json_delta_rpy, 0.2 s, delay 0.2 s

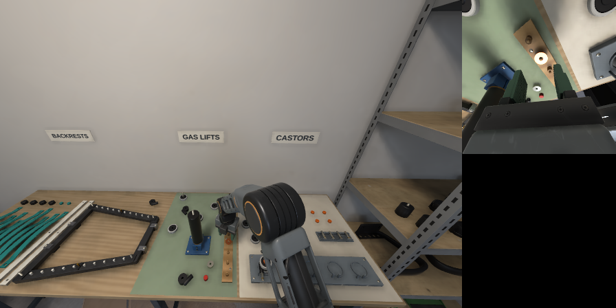R 477 195 90, 0 1 -100, -39 -92 -1, 49. Base. Camera 31 168 766, 87 2 -49, 2 -100 0

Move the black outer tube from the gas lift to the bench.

{"arm": {"position": {"x": -1.3, "y": 14.3, "z": 42.4}, "grip": 0.74}}
